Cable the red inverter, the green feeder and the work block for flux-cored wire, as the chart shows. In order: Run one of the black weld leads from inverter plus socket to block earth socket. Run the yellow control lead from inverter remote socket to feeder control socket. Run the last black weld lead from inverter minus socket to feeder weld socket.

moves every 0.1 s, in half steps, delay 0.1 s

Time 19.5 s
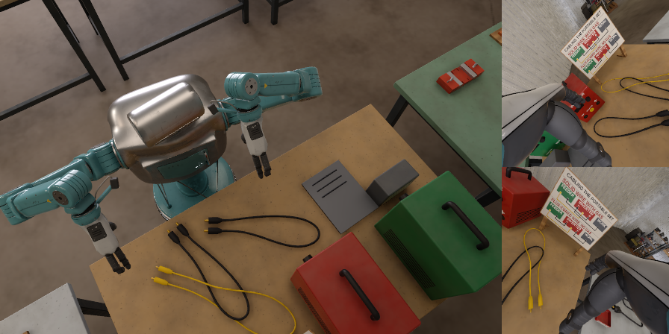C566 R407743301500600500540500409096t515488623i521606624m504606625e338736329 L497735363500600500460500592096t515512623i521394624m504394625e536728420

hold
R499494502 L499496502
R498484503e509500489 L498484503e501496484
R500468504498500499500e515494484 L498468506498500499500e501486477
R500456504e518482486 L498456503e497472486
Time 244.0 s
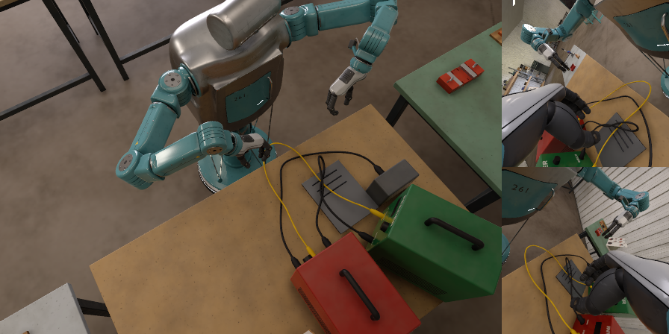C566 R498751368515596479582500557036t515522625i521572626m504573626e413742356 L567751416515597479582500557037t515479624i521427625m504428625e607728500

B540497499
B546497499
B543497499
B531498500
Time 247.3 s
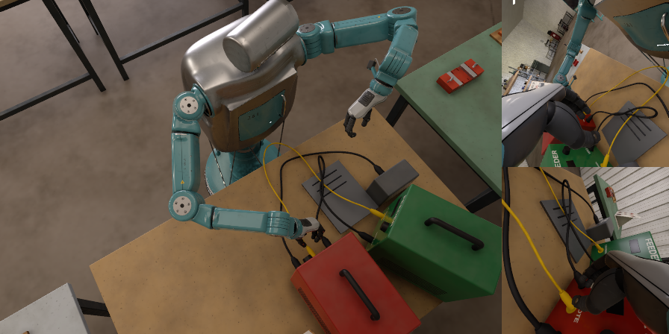C566 R543805318518591463584505553027t515526624i521568625m504568626e446766337 L579751396515597479582500557037t515479624i521427625m504428625e619728479

R507538481505500492500
R508540479505500489500
R508540479504500490500
R506534483504500493500
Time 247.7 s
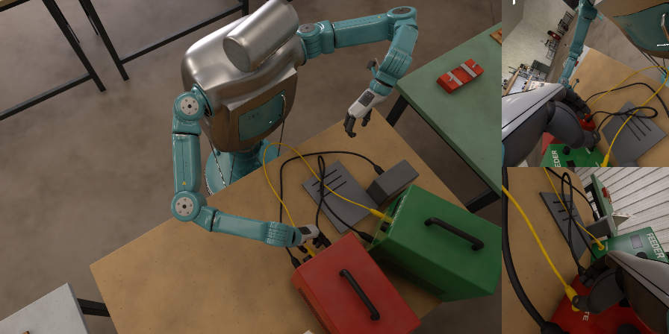C566 R544813315523591467584498554027t515526624i521568625m504568626e447770338 L579751396515597479582500557037t515479624i521427625m504428625e619728479

R506524487503500495500
R502514494502500497500
hold
R500500500
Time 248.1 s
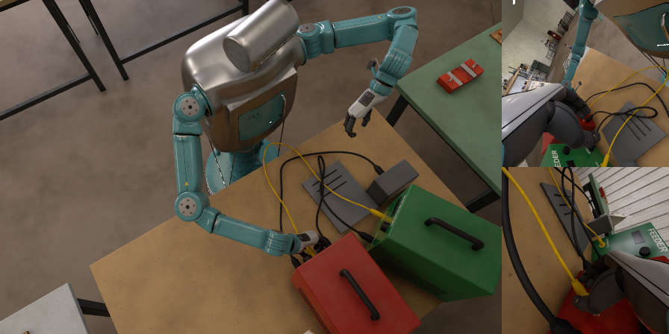C566 R546818312527591469584493553027t515526624i521568625m504568626e449774340 L579751396515597479582500557037t515479624i521427625m504428625e619728479

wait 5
R502500501
hold
hold
hold
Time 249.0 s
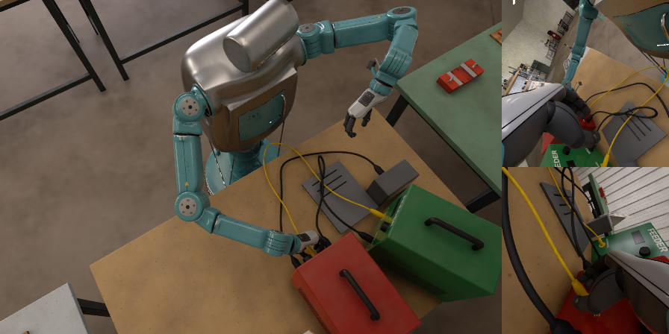C566 R546818312527591469584493553027t515526624i521568625m504568626e449774340 L579751396515597479582500557037t515479624i521427625m504428625e619728479

Rt500505500i500495500m500494500
hold
Ri500495500m500494500
Rt500504500i500494500m500494500
Rt500499500i500495500m500494500
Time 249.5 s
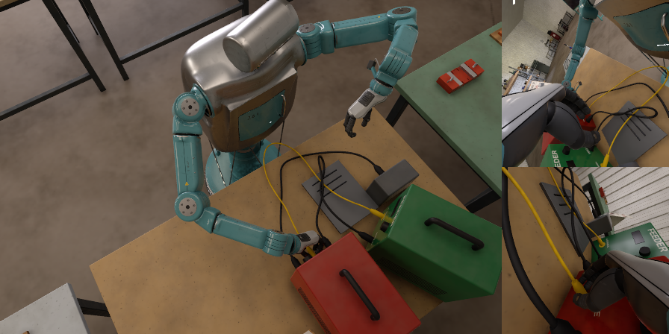C566 R546818312527591469584493553017t515530624i521563626m504562626e449774340 L579751396515597479582500557037t515479624i521427625m504428625e619728479

Ri500494500m500494500
Rt501507498i500495498m500497498
R498500499t502522493i499489495m500495496
Rt504534486i499482491m500491494
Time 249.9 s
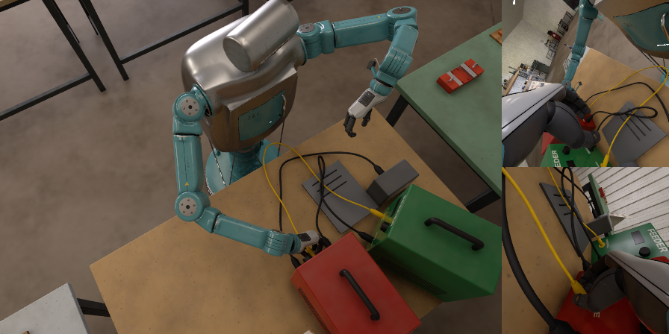C566 R546818312527591469584493554014t515530624i521558625m504558626e449774340 L579751396515597479582500557037t515479624i521427625m504428625e619728479

Rt505535484i499479490m500489494
Ri498478490m501488494
hold
hold
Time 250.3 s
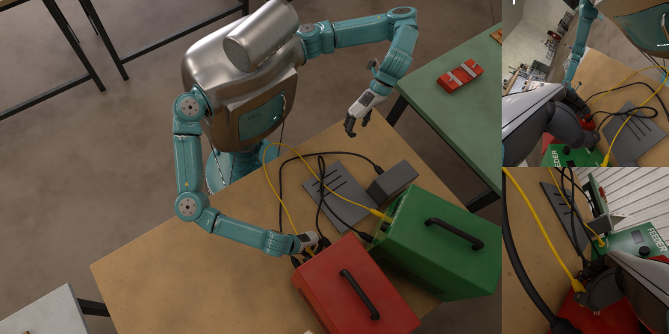C566 R546818312527591469584493553010t516533624i527558625m505559625e449774340 L579751396515597479582500557037t515479624i521427625m504428625e619728479

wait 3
R503500499
R503500495
R504498490
R504498486t504533484i493478489m499488495
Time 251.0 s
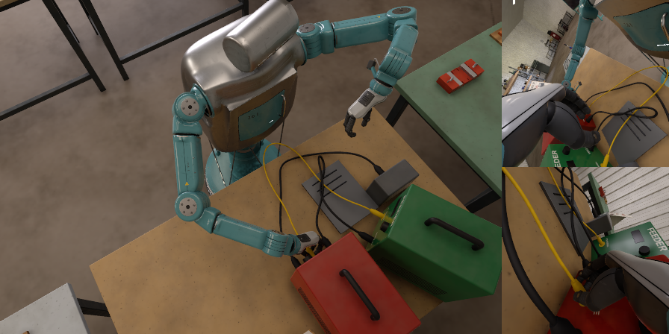C566 R546818311527591469584493553010t516533624i527558625m505559625e449774340 L579751396515597479582500557037t515479624i521427625m504428625e619728479

R506498483
R506498480
Rt503533485i499477490
R505498477
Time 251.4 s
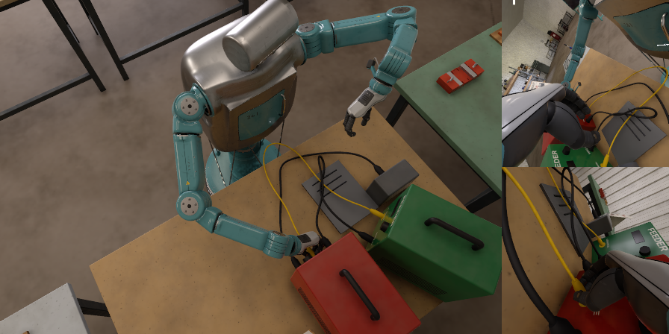C566 R546818311527592471584493554010t516533623i520559625m504559625e451774340 L579751396515597478582500557037t515479624i521427625m504428625e619728479

hold
hold
R504498486
R502498494
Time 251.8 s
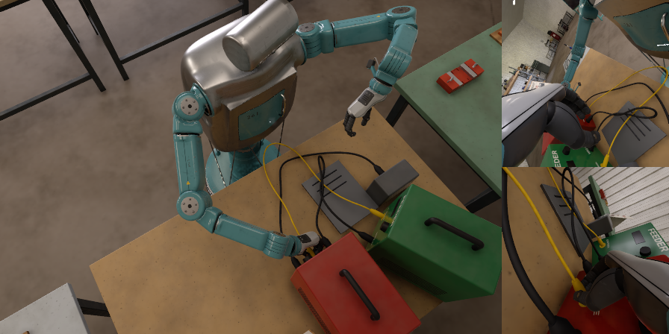C566 R546818311527592471583493555010t516533624i516559625m504558625e451774340 L579751396515597478582500557037t515479624i521427625m504428625e619728479

R497498501
R497498505
R498498506
hold
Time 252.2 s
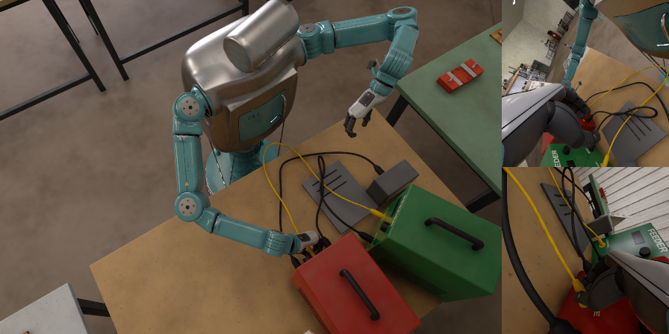C566 R546818312527591469584493554011t514533624i516559625m503559625e449774340 L579751396514597479582500557037t515479624i521427625m504428625e619728479

hold
R499498502t504525490i504481492m501491496
R502498501t501509497i502494498m500497498
Rt500499500i499500500m500501500
Rt499499500i498501500
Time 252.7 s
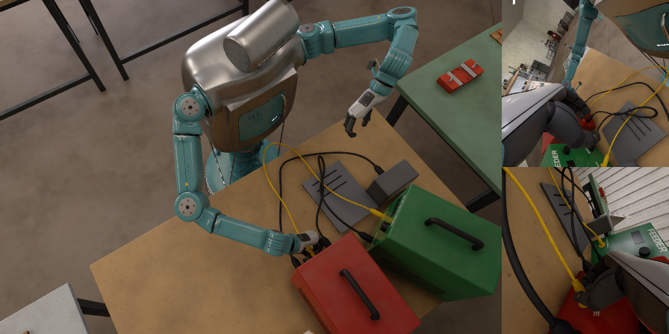C566 R546818312527591469584493553011t515533624i518560625m503559625e449774340 L579751396515597479582500557037t515479624i521427625m504428625e619728479

Rt500499500i499502500m500502500
Rt500499500i499503500m500503500
Rt500496500i500506500m500507500
R499498502t501493500i501507500m500508500
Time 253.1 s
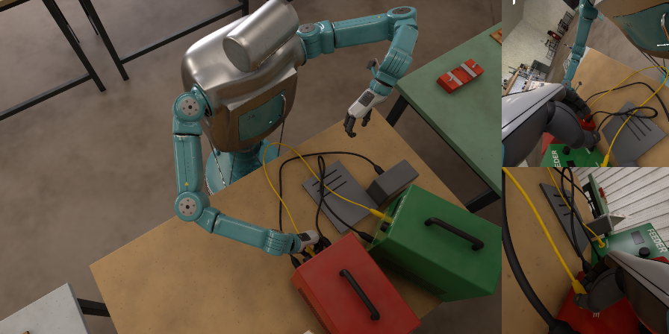C566 R546818312527591469584493553018t514529624i516563625m503562625e449774340 L579751396515597479582500557037t515479624i521427625m504428625e619728479

R494484506t501494500i503506500m501507500e490488494
R489468510t501498500e482480491
R485448516i503501500m501501500
R481436523i503500500
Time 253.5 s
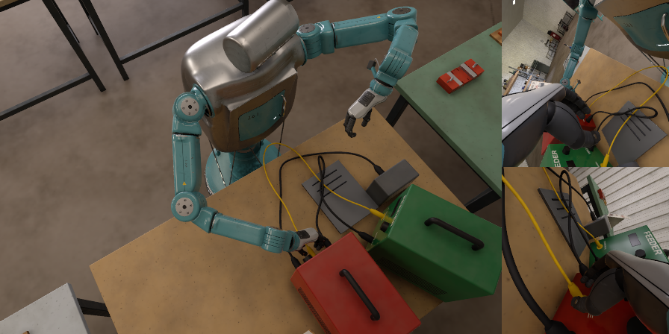C566 R544813314527591469584493553030t515524624i518569625m504569625e447772339 L579751396515597479582500557037t515479624i521427625m504428625e619728479

R476426527
R470424533503500502500
R461422539504498505500
R456420543504498505500
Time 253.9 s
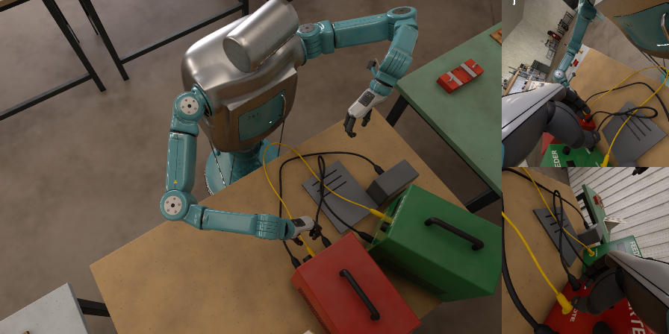C566 R539798320526592470584493553030t515524624i521569625m504569625e440766337 L579751396514597479582500557037t515479624i521427625m504428625e619728479

R452418546505498508500
R450420549505498508500
R450420549505496508500e469454497
R450420549507496507500
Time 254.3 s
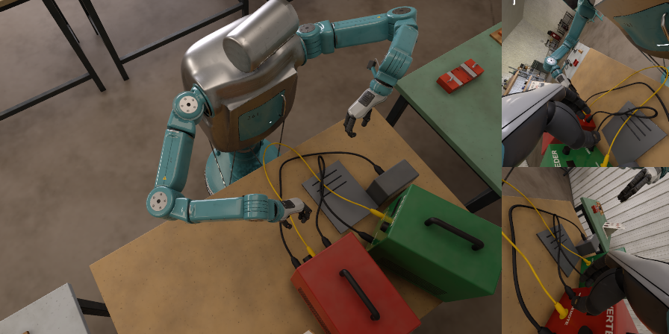C566 R528781330523593472584496554030t515524624i521569625m504569625e432758336 L579751396514597479582500557037t515479624i521427625m504428625e619728479

R451418547507498507500
R451418547505498508500
R450418549505498508500
R453422548507498507500
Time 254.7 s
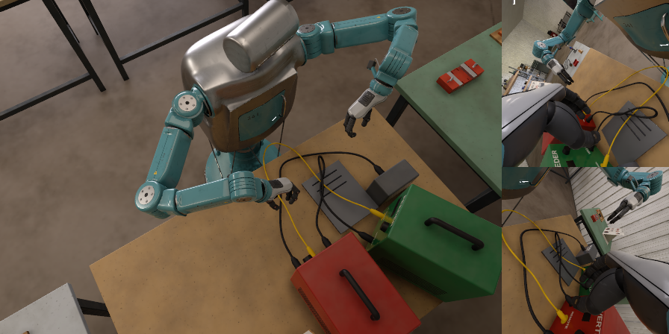C566 R517764340518595475583498556030t515524624i521569625m504569625e427750336 L579751396514597479582500557037t515479624i521427625m504428625e619728479

R461434539506498506500
R470450529504498505500
R482472517
hold
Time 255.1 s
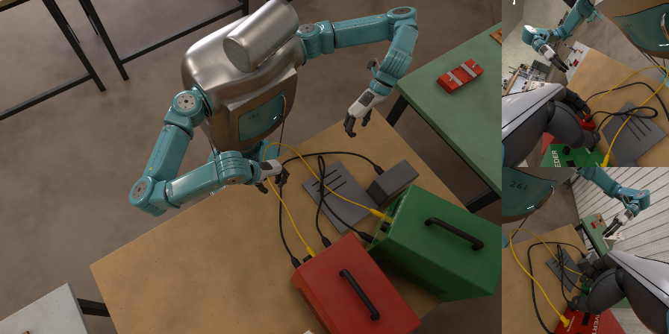C566 R510752348515596478583500556030t515524624i521569625m504569625e425743336 L579751396515597479582500557037t515479624i521427625m504428625e619728479

hold
hold
hold
B498500500
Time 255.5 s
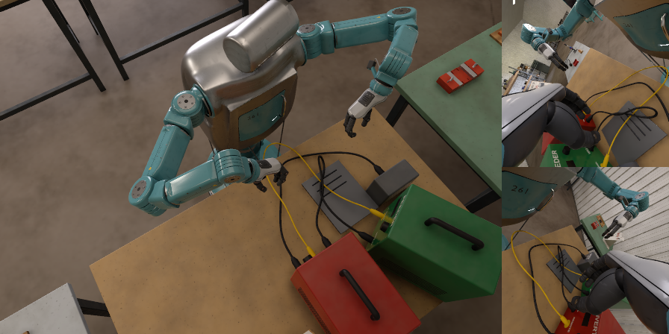C566 R509751348515597479582500557030t515524624i521569625m504569625e425742336 L579751396515597479582500557037t515479624i521427625m504428625e619728479

B490501500
B475501500
B461502499
B453502499
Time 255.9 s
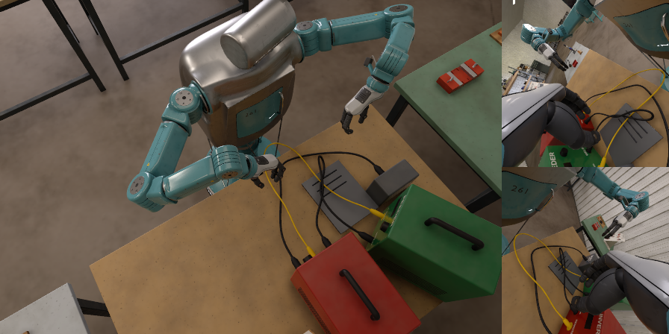C566 R506752353515597479582500557030t515524624i521569625m504569625e422742340 L576752401514597479582500557037t515479624i521427625m504428625e616728483

B454502500
B464502500
B481501500
hold
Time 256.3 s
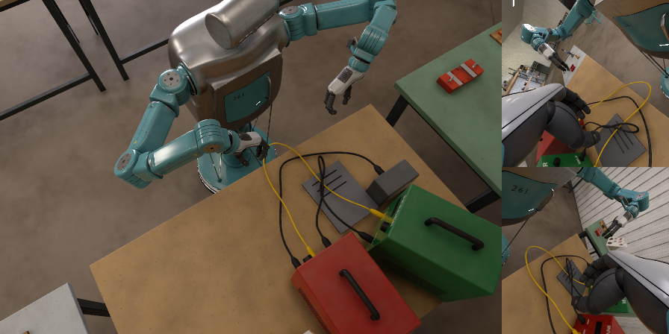C566 R495751370515596478583500556030t515524624i521569625m504569625e412742357 L566751418515596478583500556037t515479624i521427625m504428625e607728499

hold
hold
hold
hold
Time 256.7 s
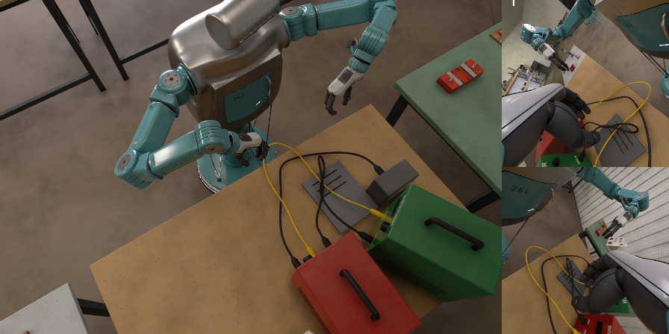C566 R496751369515597479583500556030t515524624i521569625m504569625e411742357 L566751417514597479583500556037t515479624i521427625m504428625e606728500

hold
hold
hold
hold
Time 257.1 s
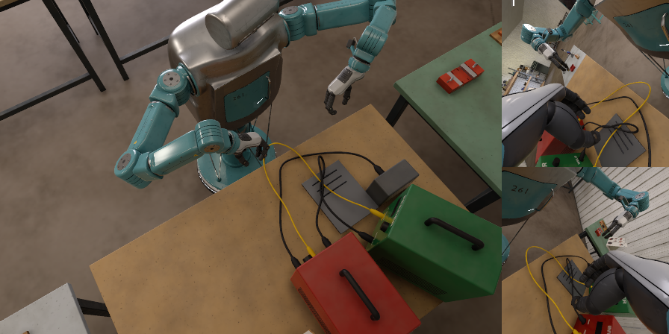C566 R496751369515597479583500556030t515524624i521569625m504569625e411742357 L566751417515597479583500556037t515479624i521427625m504428625e606728500

hold
hold
hold
hold
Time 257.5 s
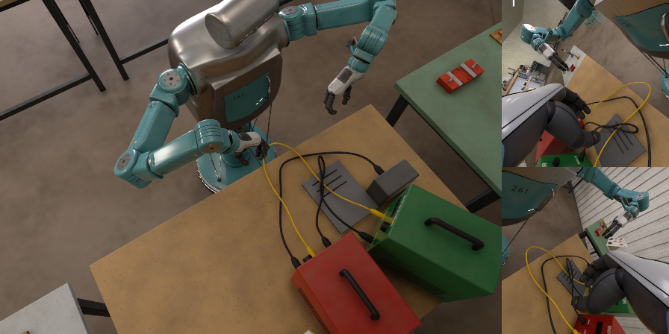C566 R496751369515597479583500556030t515524624i521569625m504569625e411742357 L566751417515597479583500556037t515479624i521427625m504428625e606728500

hold
hold
hold
hold
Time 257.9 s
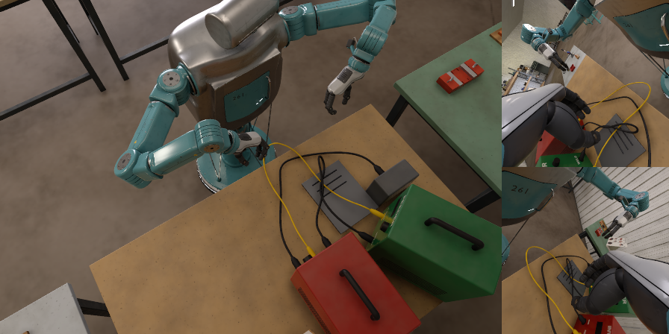C566 R496751369515597479583500556030t515524624i521569625m504569625e411742357 L566751417515597479583500556037t515479624i521427625m504428625e606728500

done
